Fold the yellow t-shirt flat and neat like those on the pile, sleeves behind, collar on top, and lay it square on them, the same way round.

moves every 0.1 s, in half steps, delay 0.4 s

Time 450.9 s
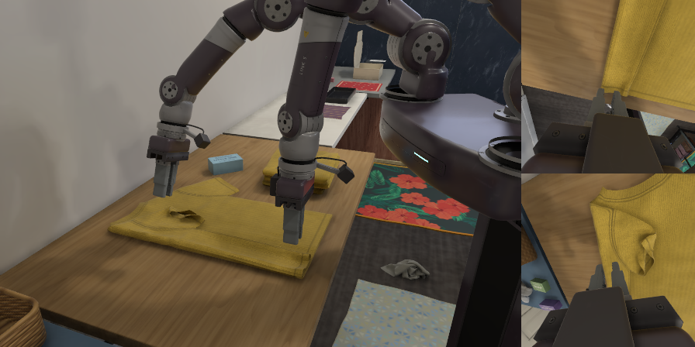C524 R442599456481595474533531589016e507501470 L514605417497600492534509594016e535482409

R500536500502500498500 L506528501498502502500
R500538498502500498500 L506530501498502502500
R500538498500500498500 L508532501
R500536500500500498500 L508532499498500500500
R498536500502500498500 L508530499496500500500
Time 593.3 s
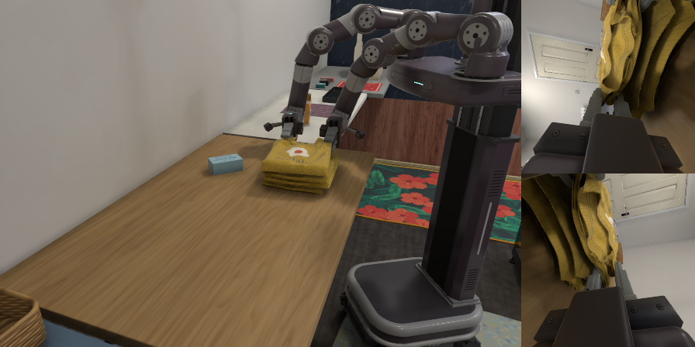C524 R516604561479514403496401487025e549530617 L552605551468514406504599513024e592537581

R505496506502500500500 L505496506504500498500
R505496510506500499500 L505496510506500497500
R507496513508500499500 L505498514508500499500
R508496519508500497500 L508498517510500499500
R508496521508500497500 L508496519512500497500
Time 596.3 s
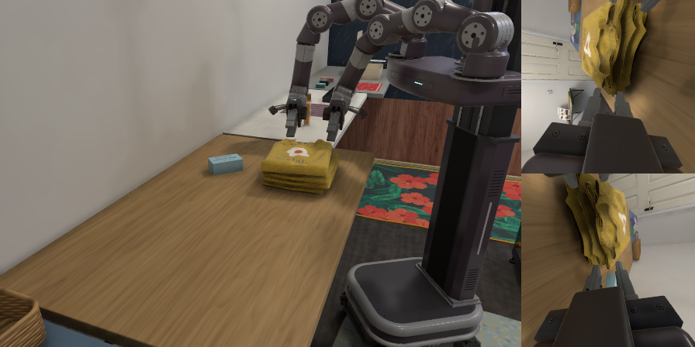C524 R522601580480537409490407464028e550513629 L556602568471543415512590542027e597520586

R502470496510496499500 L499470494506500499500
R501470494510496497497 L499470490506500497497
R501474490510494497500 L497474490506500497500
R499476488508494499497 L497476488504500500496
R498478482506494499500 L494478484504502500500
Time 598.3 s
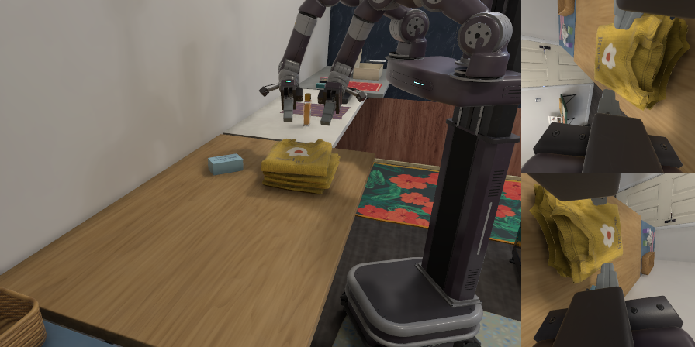C524 R518585561494556417493417445000e553492611 L548587551469556423517583553000e591494573

R503510490486500501500 L499512492486500505500
R501514488480500502500 L497516490482500506500
R501514488480502504500 L497516490482500506500
R503514488480502504500 L497516490480500506500
R503512488480502504500 L497516488482500506500
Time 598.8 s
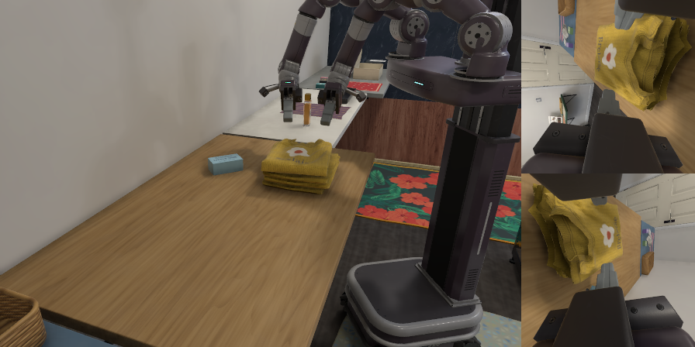C524 R518586561494554416493416446000e553493611 L548587551469554422517584552000e590495574

R503514488480502504500 L497516488483500508500
R503514488482502504500 L497514490483500508500
R501514486482502502500 L497514490480500506500
R501514488482500502500 L497516490482500506500
R503520492488500501500 L499522492
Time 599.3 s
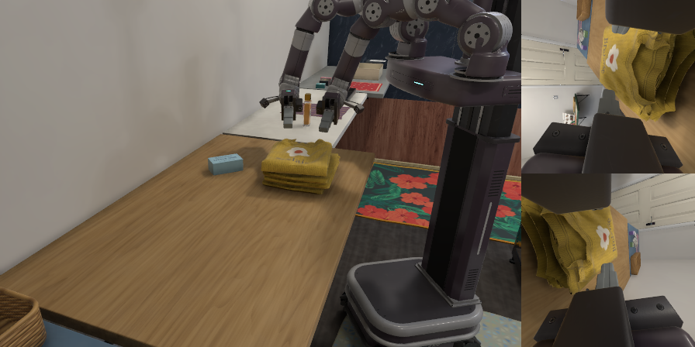C524 R518590558492539408495408461000e550504612 L547591549467539414512592537000e589507577

R504528498 L502528496496502502500
R504530498 L504530498
R502526500 L502528500
R502522500 L502524500
R502520500 L502520500
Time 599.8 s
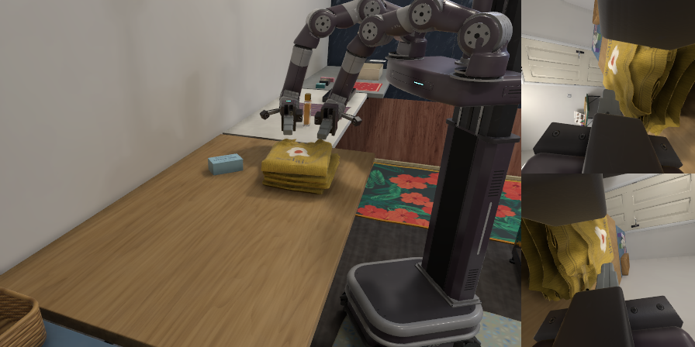C524 R518595555491525403496403476000e549517612 L545596547466525409507597524000e588520578

R502516498 L502516498
R502512498 L502512498
R502508498 L502508498
L502504500
hold
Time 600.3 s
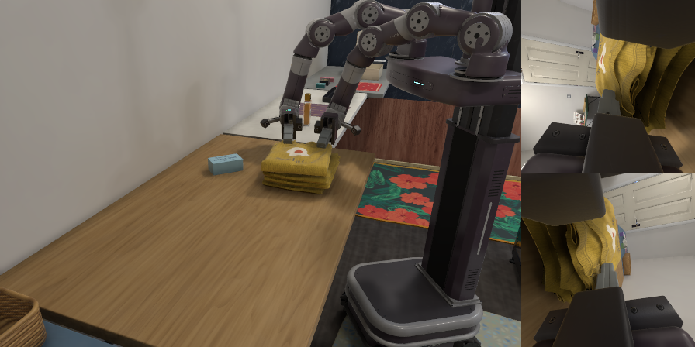C524 R518602555491524403496403476000e549524612 L545603547465524409507597523000e588528578

hold
hold
R502494498 L502494498
R502488498 L502488498
R502482500 L502482498
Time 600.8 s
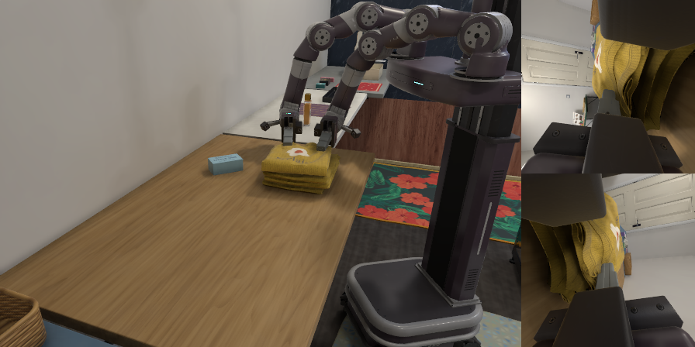C524 R518604555491524403496403476000e549526612 L545606547465524409507597523000e588530578

R502478500 L502478500
R502476498 L502476500
R504474498500500502510 L502474500500500500510
R502472498500500502506 L504472498502500498506
R502470500504500500507 L504468498504500498505
R502466500510498499500 L504466498510500497500
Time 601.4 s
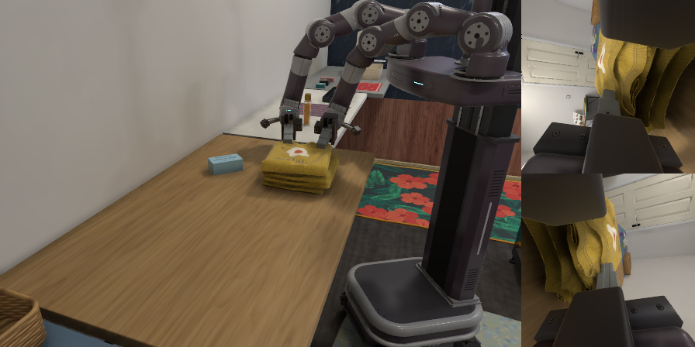C524 R518601555491524403496403476000e549523612 L545603547465524410507597523000e588527578

R502464502516498498527 L504466502516500496514
R503462506520498498500 L506462503520502494500
R501462508522498496513 L509462505519502492514
R499462512522496496500 L511460507519502492500
R499462514522496498513 L511460509519502492513
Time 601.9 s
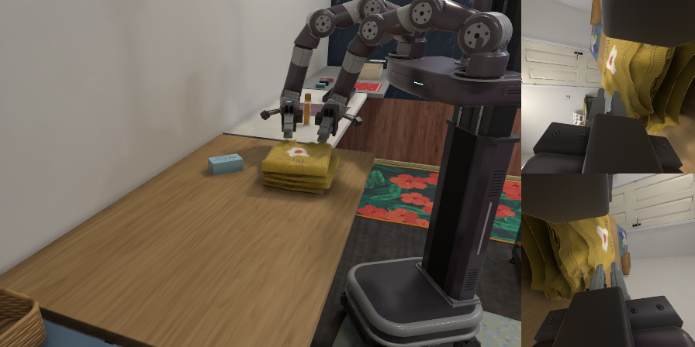C524 R518594555491528404496404473015e549514612 L546595547465528411509596526015e588517578

R500462516522498498500 L511462509520502494500
R500460518522498498512 L513460511520502494512
R500460520520496498500 L515460513520502494500
R498460522518496498511 L515460513517502492511
R498462522518498496500 L515462513517502492500
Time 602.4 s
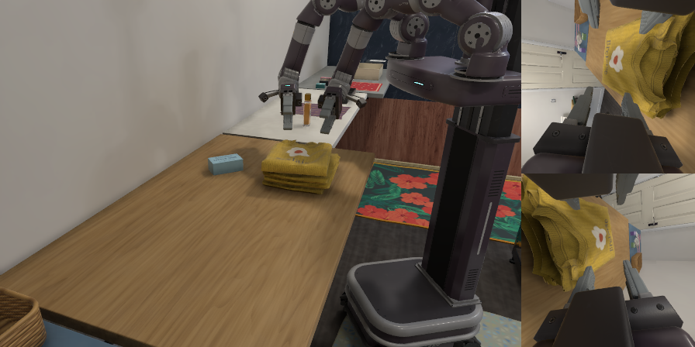C524 R518584558494545411495411455055e552497612 L547586549465545418516589542055e590498575

R498464522518498496509 L515464513516502494509
R500466520516498498500 L515466513516500494500
R500468518516498498507 L515468513514500495506
R500472516514498499500 L513472511512500495500
R499476514512498499500 L511476509510502497500
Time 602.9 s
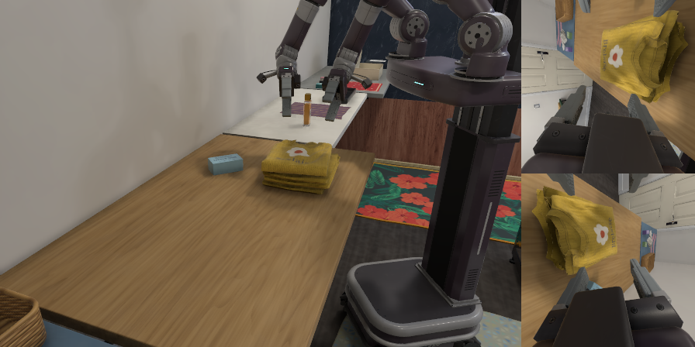C524 R517575564496560420494420440078e557482613 L550576552467561428522579557078e595481570

R501488510 L508486503
R502494502 L504492500
hold
R502498498
hold
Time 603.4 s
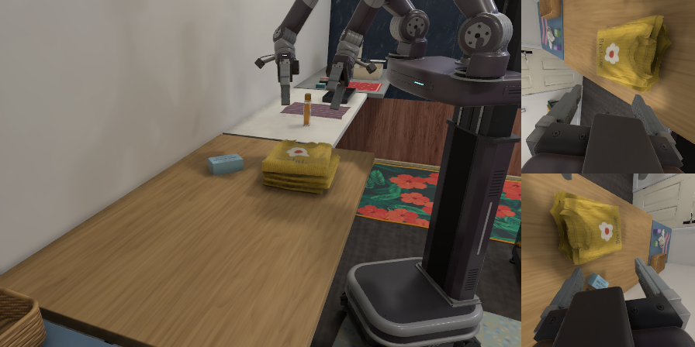C524 R516567569498570429493429430094e562474613 L554569556468570436526571565093e600471565

hold
R504498496
hold
hold
hold
hold
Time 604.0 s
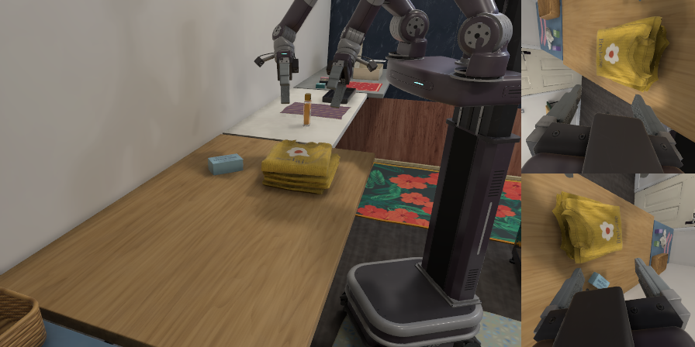C524 R516567570498571429493429430094e562473613 L554568556468570436526571566093e601470565

hold
R504496498
hold
hold
hold
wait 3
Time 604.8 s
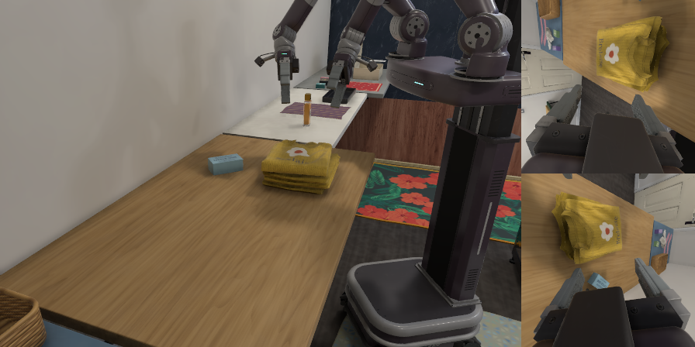C524 R516566570498571429493429430094e562473613 L554568556468570436526571566093e601470565

hold
hold
hold
hold
hold
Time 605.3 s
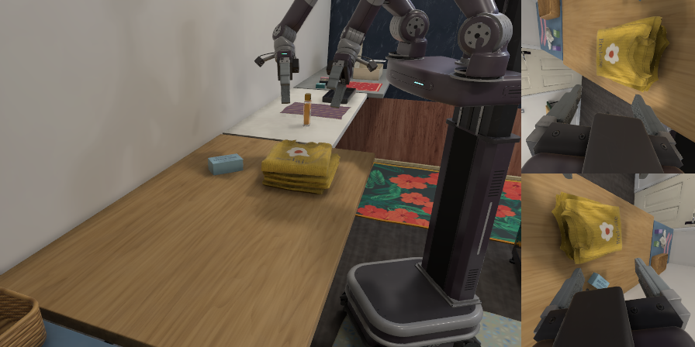C524 R516566570498571429493429430094e562473613 L554568556468570436526571566093e601470565

hold
hold
hold
hold
hold
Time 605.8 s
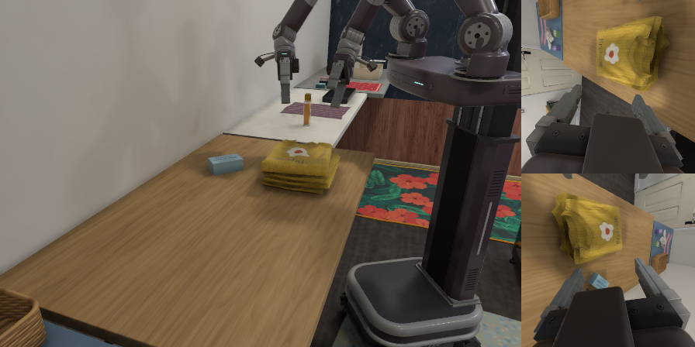C524 R516566570498571429493429430094e562473613 L554568556468570436526571566093e601470565

done
